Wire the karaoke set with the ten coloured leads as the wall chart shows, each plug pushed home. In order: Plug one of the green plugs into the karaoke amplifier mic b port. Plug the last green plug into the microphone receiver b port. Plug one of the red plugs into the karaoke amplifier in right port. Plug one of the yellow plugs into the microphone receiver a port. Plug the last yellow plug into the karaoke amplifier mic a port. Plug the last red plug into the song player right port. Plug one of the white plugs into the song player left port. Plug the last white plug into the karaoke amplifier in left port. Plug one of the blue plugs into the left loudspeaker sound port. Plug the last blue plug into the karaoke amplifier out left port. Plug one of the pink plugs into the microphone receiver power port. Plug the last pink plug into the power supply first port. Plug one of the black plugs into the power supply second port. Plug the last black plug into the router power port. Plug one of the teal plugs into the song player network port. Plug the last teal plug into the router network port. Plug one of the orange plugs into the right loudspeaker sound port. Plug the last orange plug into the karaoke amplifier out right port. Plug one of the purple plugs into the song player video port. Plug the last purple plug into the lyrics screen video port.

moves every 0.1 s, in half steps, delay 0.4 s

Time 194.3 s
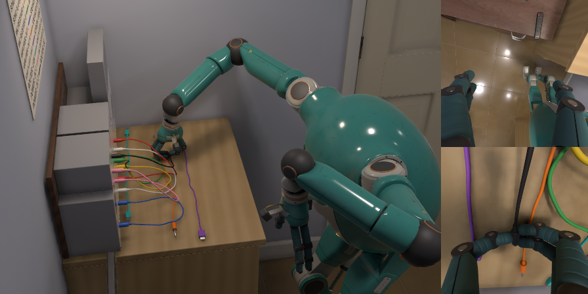C535 R452826694487598512409493460005t500490626i512512627m488511629e513743733 L542761519500600500468500595126t500575645i512426647m488426647e604725482

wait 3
R504510505
R504494505
R502470505
R489438508503492499500t500519487i500481490m500481489
R477412513503480499500e511464501
R468396508501464498500
R463388496501452498500
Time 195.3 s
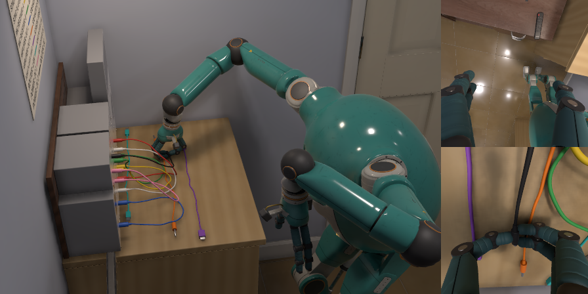C535 R452825695487598513409494460005t500490626i512512629m488511629e513743733 L542761519500600500468500595126t500575645i512426647m488426647e604725482

R468396467501446498500
R473406436502442496500
R475422414502440496500
R476436404503440499500
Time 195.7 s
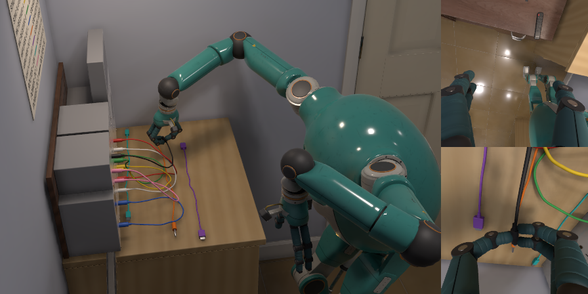C535 R448808697486598512416495447005t500489627i512511630m488511630e515737733 L542761519500600500468500595126t500575645i512426647m488426647e603725482

R475446401503440499500
R471450396503440499500
R467456392503440499500
R464462393503444499500e447496413
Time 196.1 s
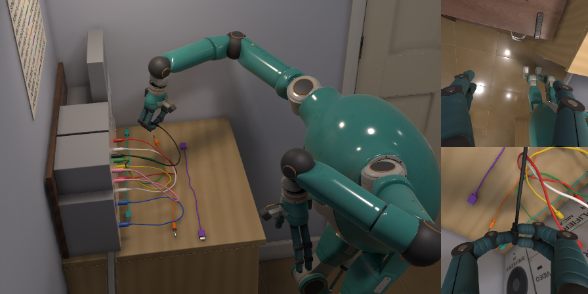C535 R442787685484599506445496416005t500489627i512511630m488511630e509736728 L542761519500600500468500595126t500575645i512426647m488426647e603725482

R461468402503452499500e455492410
R463474417502462501500e466490419
R467484442500474500500
R475492462500482500500
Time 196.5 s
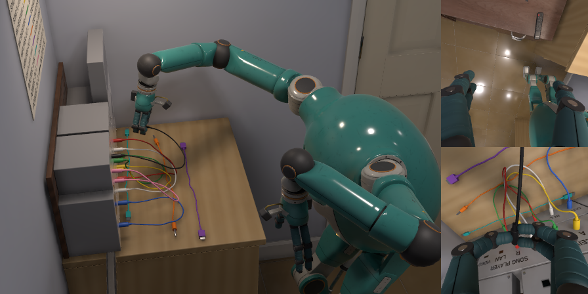C535 R436776662484599500488498401005t500489627i512511630m488511630e497737713 L542761519500600500468500595126t500575645i512426647m488426647e603725482

R487498482
hold
R498500499
hold
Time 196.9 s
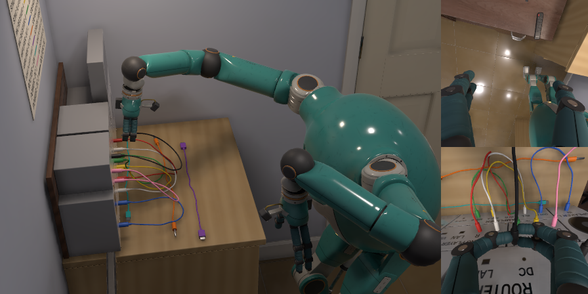C535 R428770644485599496517499401005t500489627i512511630m488511630e489735695 L542761519500600500468500595126t500575645i512426647m488426647e604724482

hold
hold
R499500502501500503500
R496498500501498507500
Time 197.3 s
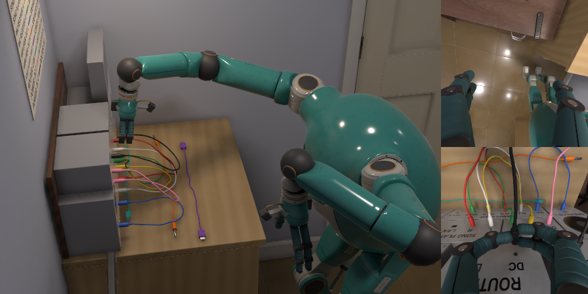C535 R427770642485599496521499402005t500489627i512511630m488511630e488735692 L542761519500600500468500595126t500575645i512426647m488426647e604724482

R492498498500498509500
R489496499499500511500
R489498499498500508500
R491498500499500506500
R489500499
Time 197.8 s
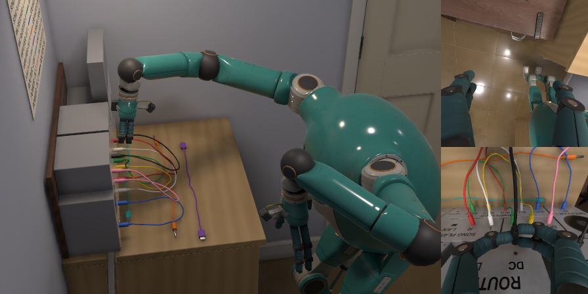C535 R426769642483598496521500402005t500489627i512511630m488511630e488735692 L542761519500600500468500595126t500575645i512426647m488426647e604724482

R490500497
R490500497
R489500499
R489500499
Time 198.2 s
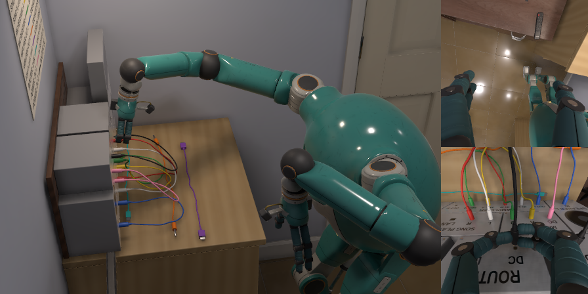C535 R424769641477597495522500402005t500489627i512511630m488511630e489735694 L542761519500600500468500595126t500575645i512426647m488426647e604724482

R489500499
R488500498
R483500498
R481500497
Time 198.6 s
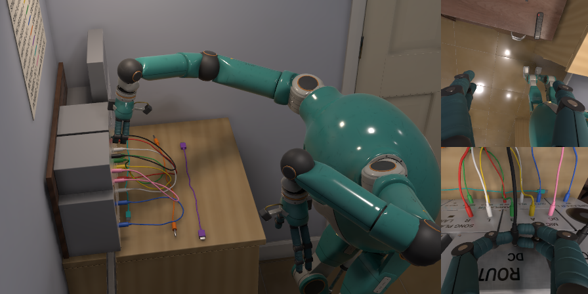C535 R422769641477597495521500402005t500489627i512511630m488511630e488735692 L542761519500600500468500595126t500575645i512426647m488426647e604724482

R479500498
R479502498
hold
hold
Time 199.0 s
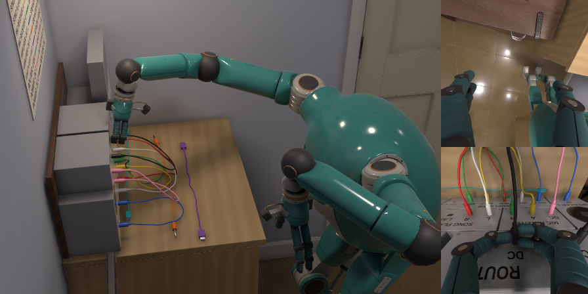C535 R421769641477597495522500402005t500489627i512511630m488511630e488735690 L543761519500600500468500595126t500575645i512426647m488426647e604724482

R485500499
R491500500t500516490i500485492m500485492
Rt500506497i500494498m500495498
R491500500t500499500i500501500m500501500
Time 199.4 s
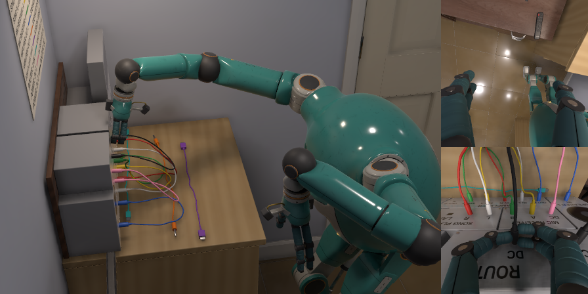C535 R420769641477597495522501402005t500489627i512511630m488511630e487735689 L543761519500600500468500595126t500575645i512426647m488426647e604724482

Rt500498500i500502500m500502500
Rt500497499i500503499m500503499
Rm500503500
R492500498
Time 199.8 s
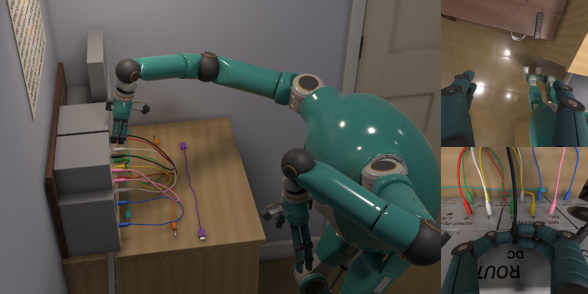C535 R420769641476597495522500402005t500489628i512511630m488511630e487735690 L542761519500600500468500595126t500575645i512426647m488426647e604724482

Rm500503501
hold
R498500499500500496500m500503502
R505498498501500489500m500503502
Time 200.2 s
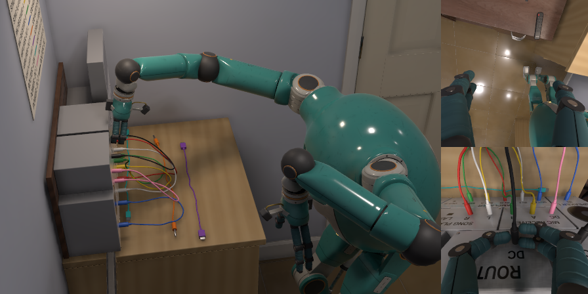C535 R420769641476597495522500402011t500485627i512514630m488513629e487735690 L542761519500600500468500595126t500575645i512426647m488426647e604724482

R510500498500502487500m500503502
R513500500500502487500
R510498503502500492500m500499500
Rm500499499
Rt500499501
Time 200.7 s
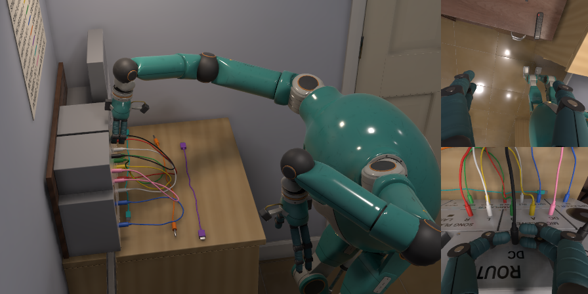C535 R421769641481598496522500402013t500485627i512515630m488515630e487735689 L542761519500600500468500595126t500575645i512426647m488426647e604724482

Rt500502503i500497501m500496500
Rt500503503i500496501m500496501
Rt500504502i500496501m500496501
Rt500499500i500495500m500499500
Ri500495500
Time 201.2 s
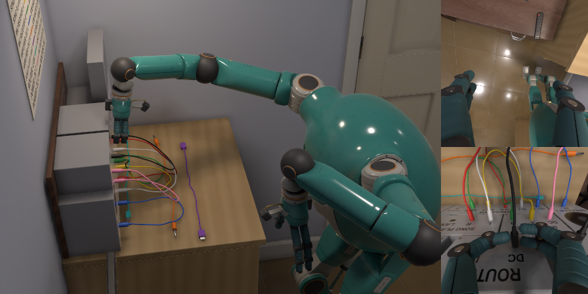C535 R423769641486599496521500402013t500485627i512515630m488515630e487734687 L542761519500600500468500595126t500575645i512426647m488426647e604724482

R500502500t500504497i500497498m500495498
Rt500515491i500491494m500488494
Rt500522484i500485489m500482489
Rt500523482i500482487m500480487
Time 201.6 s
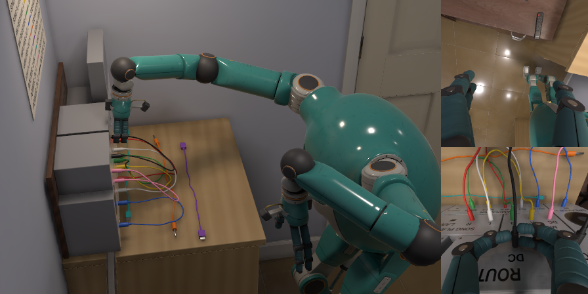C535 R423769641486599496521500402008t500487630i512511631m488513631e487734687 L542761519500600500468500595126t500575645i512426647m488426647e604724482

Rt500522483
Ri500481487
Rm500480487
hold
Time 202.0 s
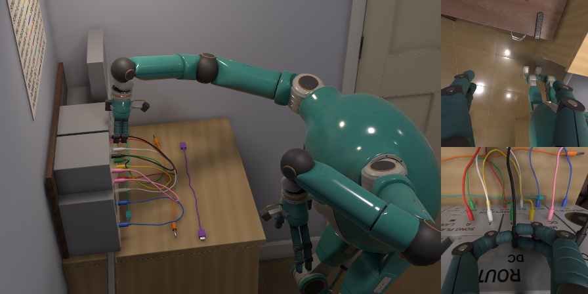C535 R423769641486599496521500402004t500489628i512509630m488511630e487734687 L542761519500600500468500595126t500575645i512426647m488426647e604724482

hold
R496500498
R492500498
R489500499
R488500498
R483502498
R483502498
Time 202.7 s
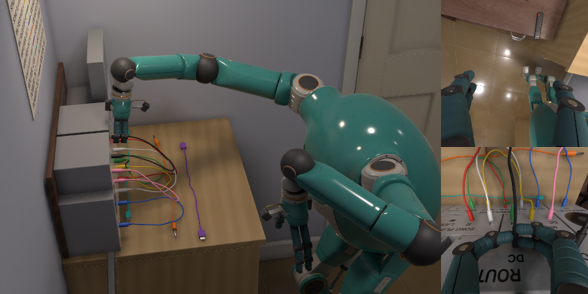C535 R423769641486599496521500402003t500490628i512509630m488511630e487734687 L542761519500600500468500595126t500575645i512426647m488426647e604724482

hold
hold
hold
hold
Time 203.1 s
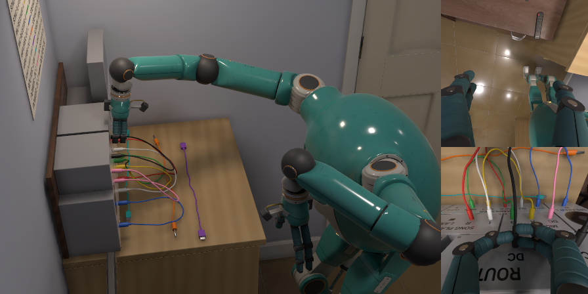C535 R422769641486599497522500402003t500490628i512509630m488511630e487734685 L542761519500600500468500595126t500575645i512426647m488426647e604724482

R485502499
R483502498
hold
Ri500481488
R489502499t500515489i500486492m500485491
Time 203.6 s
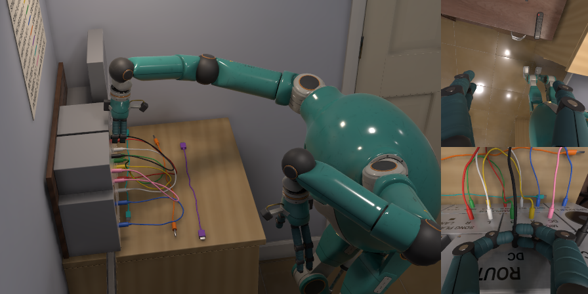C535 R422769641486599497522500402003t500490628i512509630m488511630e486734685 L543761519500600500468500595126t500575645i512426647m488426647e604724482

R494502499t500503497i500498497m500496497
Rt500494501i500506500m500504500
R494498499t500493501i500507500m500506500
R502482501t500494502i500507501
R514466507i500504501
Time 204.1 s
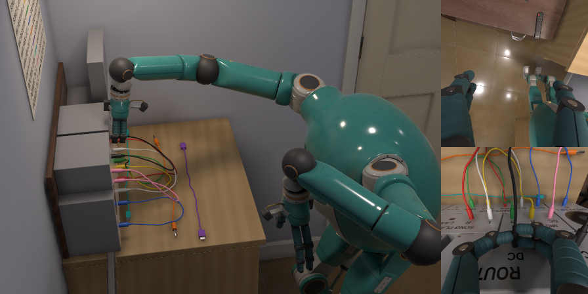C535 R422769641486599497521500402003t500490628i512509630m488511630e487734685 L543761519500600500468500595126t500575645i512426647m488426647e604724482

R529466536t500499501i500501501
R539478568t500497500i500503500m500503500e525488581
R542496597t500495500i500504500m500505500
R537512610i500504500
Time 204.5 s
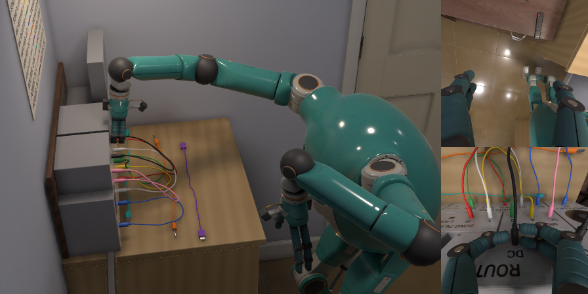C535 R421767641486599496521500402015t500483629i512516630m488516630e487734685 L542761519501600500468500595126t500575645i512426647m488426647e604724482

R523530614504500500500
R509548611512500499500t500499500
R496560606518502500500
R484568603521502502500
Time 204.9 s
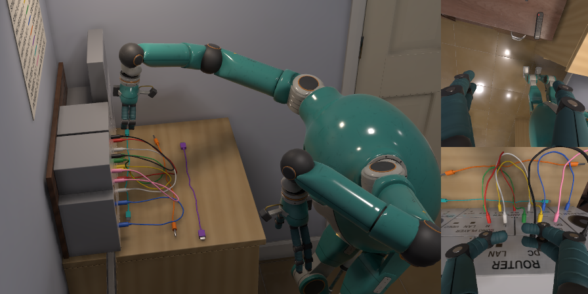C535 R429763654485599497521500402022t500480630i512519631m488519630e491731700 L542761519500600500468500595126t500575645i512426647m488426647e604725482

R475574598522500501500
R469578592522500501500
R467580589524502501500e502522505
R465578588524502501500e498522499
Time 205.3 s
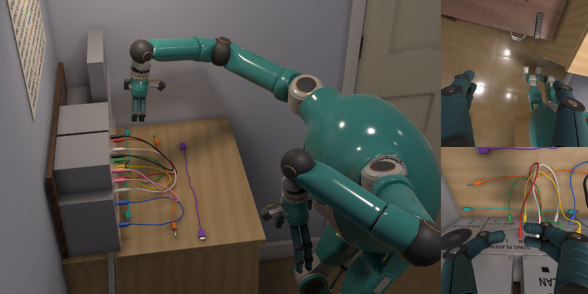C535 R431772678485599504521507402027t500477630i512521631m488522630e499735716 L542761519500600500468500595126t500575645i512426647m488426647e604725482

R465578588523500503500e491528495
R466578586521500502500e489530490
R471570577517500502500
R474558566512500502500
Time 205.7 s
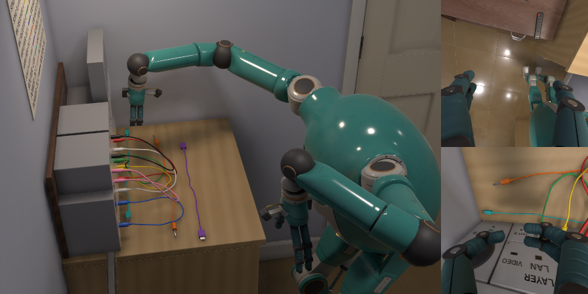C535 R425789699484597520520523405027t500477630i512521631m488522630e501739719 L542761519500600500468500595126t500575645i512426647m488426647e604725482

R483548550
R487530534
R494516515502500501500
R500506504
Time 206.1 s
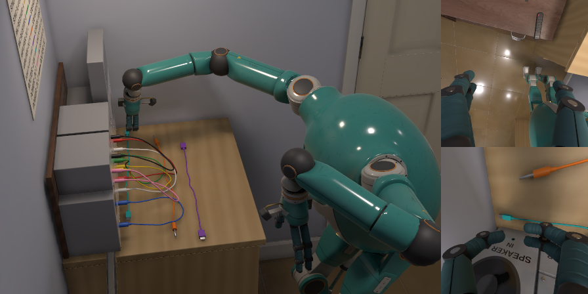C535 R417805717483592534519537409027t500477630i512521631m488522630e499745717 L542761519500600500468500595126t500575645i512426647m488426647e604724482

hold
hold
hold
R494512503499502502500t500506500i500495500m500495500
